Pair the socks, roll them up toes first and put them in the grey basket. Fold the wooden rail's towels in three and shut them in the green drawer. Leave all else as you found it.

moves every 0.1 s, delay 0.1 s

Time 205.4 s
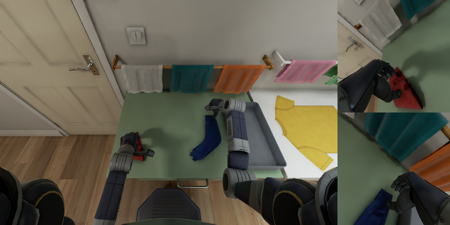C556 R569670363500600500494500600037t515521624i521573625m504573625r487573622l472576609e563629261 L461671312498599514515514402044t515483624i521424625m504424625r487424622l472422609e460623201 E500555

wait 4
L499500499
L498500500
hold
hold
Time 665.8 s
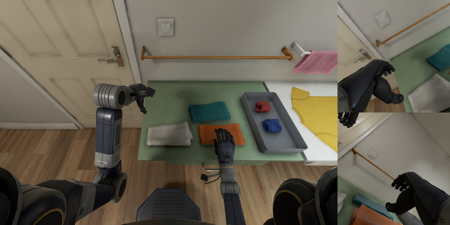C556 R563658318499543590500410543049t515515625i521579625m504579626r487579622l473582609e547621197 L478619339520598508501508400072t515497625i521409626m504409625r487409622l472408608e456629257 E500555

B454496501
B445495501
B441494500
B442494500
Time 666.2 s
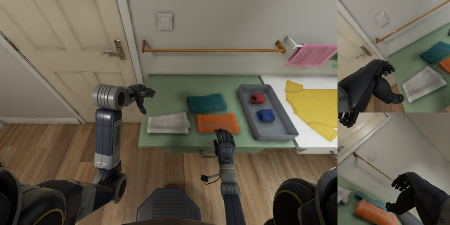C556 R563658318499542591500409542049t515515625i521579625m504579626r487579622l473582609e546620203 L478618339520598509501509400072t515497625i521409626m504409625r487409622l472408608e455629262 E500555

B446494501
B453495501
B463497500
B476498500
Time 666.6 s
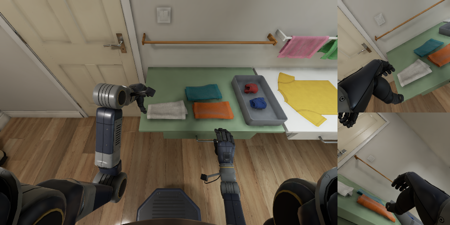C556 R563658320499542591500409542049t515515625i521579625m504579626r487579622l473582609e546621202 L478618341520598509501509400072t515497625i521409626m504409625r487409622l472408608e455629261 E500555

B490499500
L499502504
hold
hold
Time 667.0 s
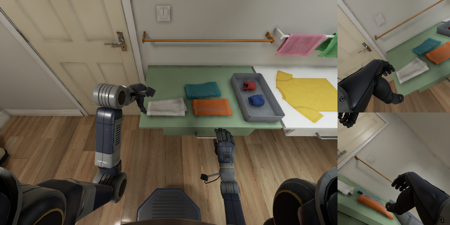C556 R563658319499543590500410543049t515515625i521579625m504579626r487579622l473582609e547621201 L478619340520598509501509400072t515497625i521409626m504409625r487409622l472408608e455629260 E500555

hold
hold
hold
hold
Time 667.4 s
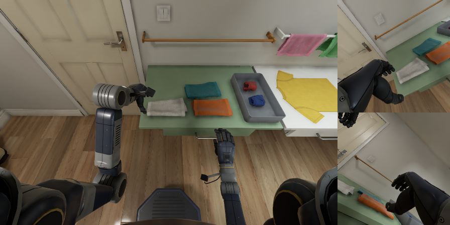C556 R563658319499542591500409542049t515515625i521579625m504579626r487579622l473582609e546621200 L478618340520598508501508400072t515497625i521409626m504409625r487409622l472408608e455629260 E500555

hold
hold
hold
R500502498 L500502498
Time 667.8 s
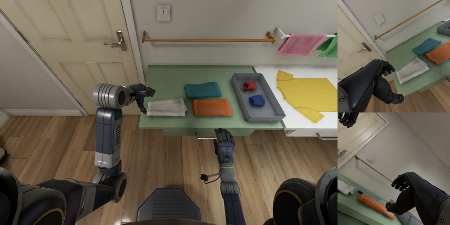C556 R563658319499543590500410543049t515515625i521579625m504579626r487579622l473582609e547621200 L478619340520598508501508400072t515497625i521409626m504409625r487409622l472408608e455629259 E500555

R500507498e500508500 L500507498e500508500
R500513499e500515500 L500513499e500515502
R500518500e500520500 L500518499e500519501
R500522500e500521502 L500523499e500521497
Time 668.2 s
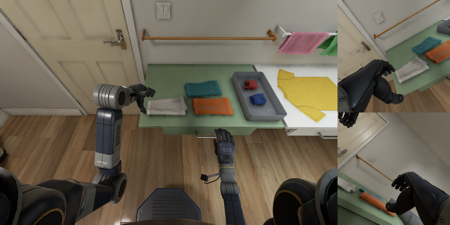C556 R563658319499543590500410543049t515515625i521579625m504579626r487579622l473582609e547620200 L478619340520598508501508400072t515497625i521409626m504409625r487409622l472408608e455628260 E500555

R500525499e501522503 L500526499e499522495
R500523499e501521501 L500522499e499521498
R500520499e500520500 L500519499e500520500
R500517499e499519499 L499518499e501519501
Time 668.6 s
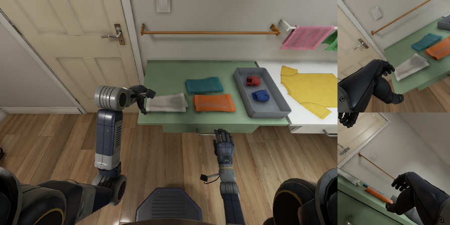C556 R563660319499543591500409543049t515515625i521579625m504579626r487579622l473582609e547621201 L478620340520598508501508400072t515497625i521409626m504409625r487409622l472408608e455629258 E500555

R500518499e500519499 L499519499e500520501
R500520499e500520500 L500519499e500520500
R500519499e500520500 L500518499e500520501
R500519499e500520500 L500519499e500520501
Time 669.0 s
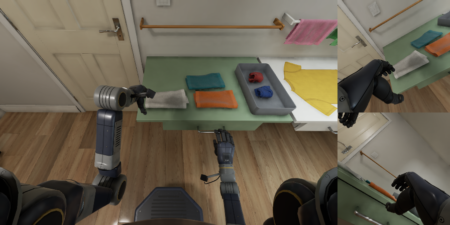C556 R563659319499543590500410543049t515515625i521579625m504579626r487579622l473582609e547621201 L478620340520598508501508400072t515497625i521409626m504409625r487409622l472408608e455629258 E500555

R499520499e500520500 L500519499e500520501
R500521499e500520501 L500520499e500520499
R500519499e500520500 L500519499e500520500
R500518499e500520499 L500519499e500520501
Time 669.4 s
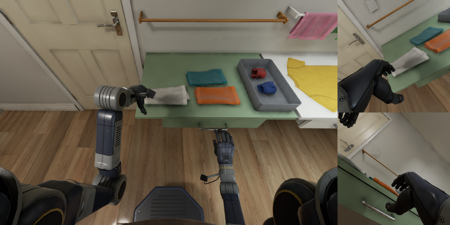C556 R563660319499543590500410543049t515515625i521579625m504579626r487579622l473582609e547620201 L478620340520598508501508400072t515497625i521409626m504409625r487409622l472408608e455628258 E500555

R500519499e500520500 L500519499e500520501
R500519500e500520500 L500519499e500520500
R500517500e500520499 L500517499e501519502
R500513499e500518497 L500513499e501518506
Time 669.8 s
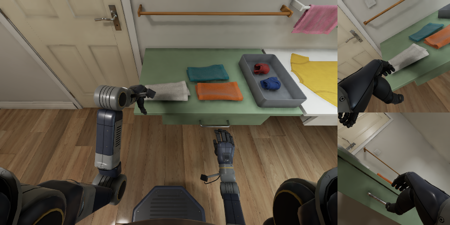C556 R563659319499543590500410543049t515515625i521579625m504579626r487579622l473582609e547620201 L478620340520598508501508400072t515497625i521409626m504409625r487409622l472408608e455628258 E500555

R500508499e500511497 L500507499e501512504
hold
hold
hold
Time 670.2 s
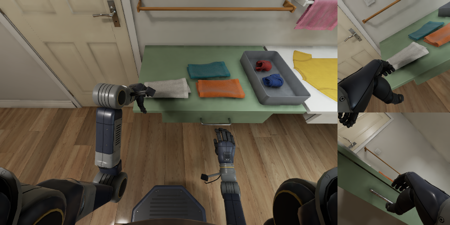C556 R563658319499543590500410543049t515515625i521579625m504579626r487579622l473582609e547621200 L478618340520598509501509400072t515497625i521409626m504409625r487409622l472408608e456629260 E500555

hold
hold
R501502502502500500500i500499500m500499500
R502504504503500500500t501501500r500499500l500498500
R504506507505500500500t501506500i500497500m500498500
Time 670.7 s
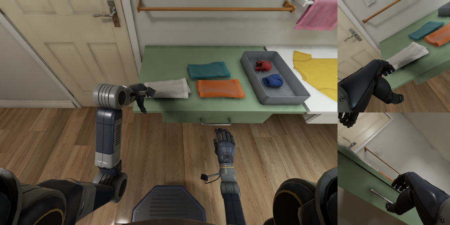C556 R563658320499541591500409541049t515515624i521579625m504579626r487579622l473582609e547622202 L478619340520598508501508400072t515497625i521409626m504409625r487409622l472408608e456629260 E500555

R505508510506500500500t500503500m500497500r500497500l500498500
R505508512507500500500t500506499i500497499m500497499l500498500
R505508513508500500500t500501500i500498500m500497500r500497500l500497500
R504508513508500500500t500504500i500498500m500499500
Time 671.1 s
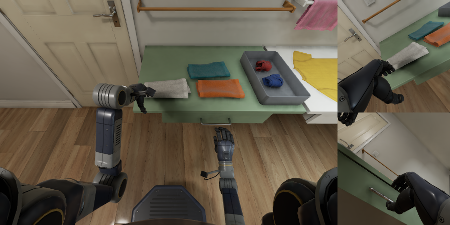C556 R565662325499532595500405532040t515520624i521575625m504576625r487577622l473579609e549627212 L478619340520598508501508400072t515497625i521409626m504409625r487409622l472408608e456629260 E500555

R503508513507500500500t500500501m500498500r500497500l500498500
R501507514505500500500t500504500i500498500r500498500
R500505515503500500500t499500500i500501500m500499500r500498500l500498500
R500504515t500500499i500498500m500499500
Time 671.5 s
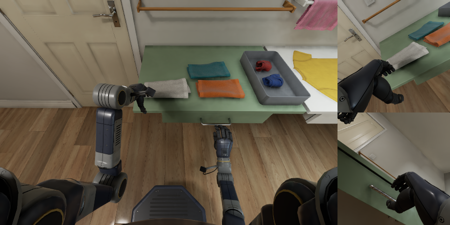C556 R566664330499523597500403523037t515522625i521574625m504574625r487574622l473577609e552630220 L478619340520598508501508400072t515497625i521409626m504409625r487409622l472408608e455629260 E500555

R500504515t500499500i500498500m500498500r500498500l500498500
R500503515t500504499m500499500
R500502513t500501500i500498500m500498500l500499500
R500501510t500504500l500499500
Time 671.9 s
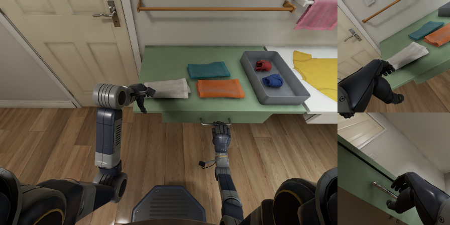C556 R566666338499522598500402522033t515524624i521572625m504572625r487572622l473574609e554632229 L478619340520598508501508400072t515497625i521409626m504409625r487409622l472408608e455629260 E500555

R499501508t500498500i500501500m501500500
R499500504i500500501m500499500
Rt500498500i500500501m500499500
Ri500499500m499500500
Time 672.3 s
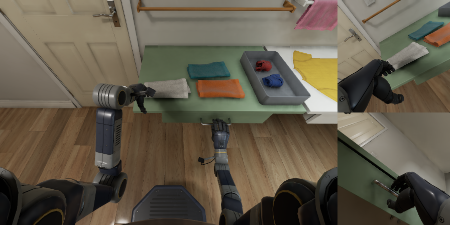C556 R566667341499522597500403522033t515523624i521571626m504571625r487572622l473574609e555632231 L478619340520598508501508400072t515497625i521409626m504409625r487409622l472408608e455629260 E500555

hold
Rt500503500i500493499m500496500r500496500l500496500
Rt500504500i500494500r500495500l500495500
Ri500495500m500495500r500495500
Rt500503500i500495500m500495500r500495500l500495500
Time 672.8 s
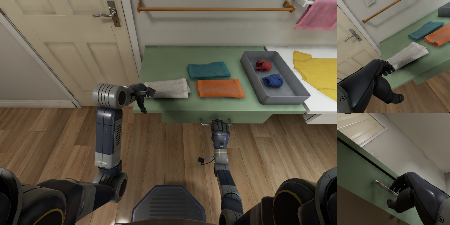C556 R566667341499522597500403522026t515526624i521565625m504567625r487568622l473570609e555632231 L478619340520598508501508400072t515497625i521409626m504409625r487409622l472408608e455629260 E500555

Rt500503500i500495500m500495500r500495500l500495500
Rt500503500i500495500m500495500r500495500l500495500
Rt500504500i500495500m500495500r500495500l500495500
Rt500504500i500495500m500495500r500495500l500495500
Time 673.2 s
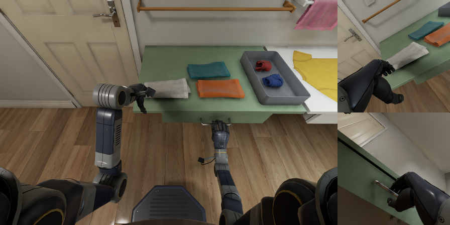C556 R566667341499522597500403522017t515529624i521560626m504561625r487562622l473564609e555632231 L478619340520598508501508400072t515497625i521409626m504409625r487409622l472408608e455629260 E500555

Rt500504500i500494500m500495500r500495500l500495500
Rt500504500i500499500m500495500r500499500l500495500
Rt500504500m500495500l500495500
Rt500504500m500499499l500495500
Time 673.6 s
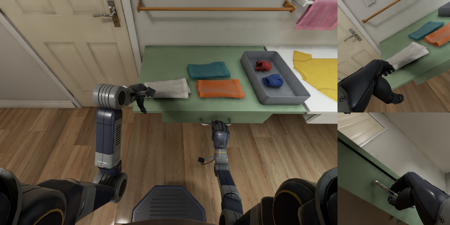C556 R566666341499522597500403522008t515533624i521556626m504556626r487559622l473558609e555632231 L478619340520598508501508400072t515497625i521409626m504409625r487409622l472408608e456629260 E500555

Rt500504500m500500499l500500499
Rt500504500l500500499
Rt500504501
Rt500504500
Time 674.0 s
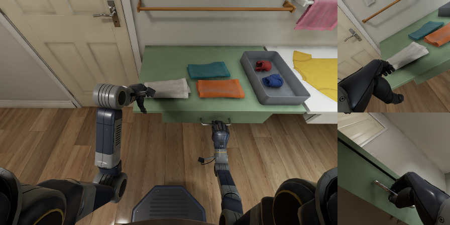C556 R566667341499522597500403522004t515538624i521557626m504556626r487559622l473557609e555632231 L478619340520598508501508400072t515497625i521409626m504409625r487409622l472408608e456629260 E500555

Rt500505498i499495498m501497499r500498499
Rt502517492i499488496m501494497r501496499
Rt503528486i499483493m501491496r501495498
Rt504530484i499483492m500491495r501495498l500498500
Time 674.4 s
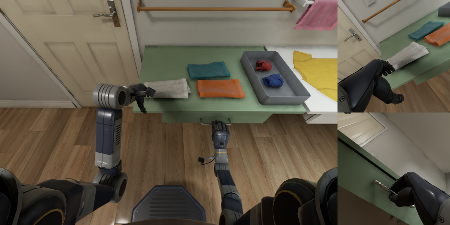C556 R566667341499522597500403522000t515540624i521556625m504555625r487559622l473557609e555632231 L478619340520598508501508400072t515497625i521409626m504409625r487409622l472408608e456629260 E500555

Rm500492496r500495498
Ri498484493
R500499497t503528486l501496499
Rm501494497l501495499
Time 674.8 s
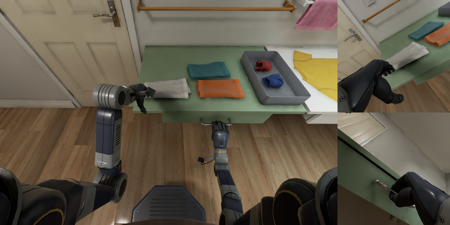C556 R566667341500523597499403523000t515542623i519554625m504553624r487557621l472558610e555632231 L478619340520598508501508400072t515497625i521409626m504409625r487409622l472408608e456629259 E500555

hold
Rt504528485i501483493m501493497l501497499
R501499494
R501499491
R501499487
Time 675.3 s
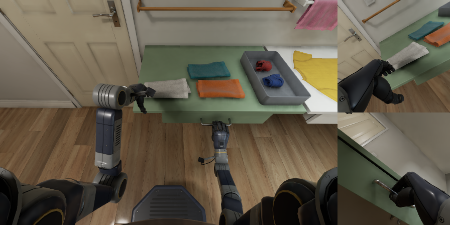C556 R566667341499523597499403523000t515542623i517555625m505553625r487557621l472558609e555632231 L478619340520598508501508400072t515497625i521409626m504409625r487409622l472408608e456629259 E500555

R501499482
R501499478
R501499476
R501499479
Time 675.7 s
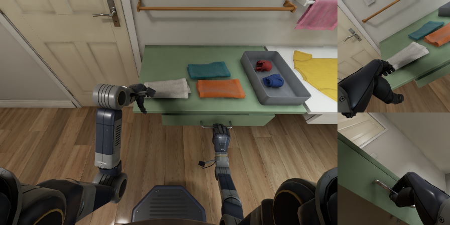C556 R566667334499523597499403523000t515543623i517554625m505552625r487557621l472559609e553631225 L478618339520598508501508400072t515497625i521409626m504409625r487409622l472408608e456629259 E500555

R501499483
R501499485
R501499485
R501499483
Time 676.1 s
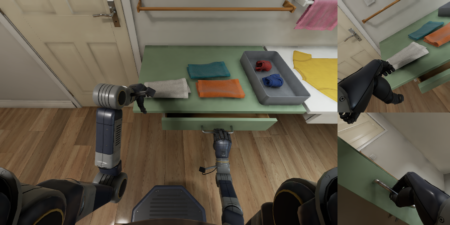C556 R566667328499523597499403523000t515543623i517554625m505552624r487557621l472559609e552630221 L478619340520598508501508400072t515497625i521409626m504409625r487409622l472408608e456629259 E500555

R501499483
R501499483
R501499484
R501499484
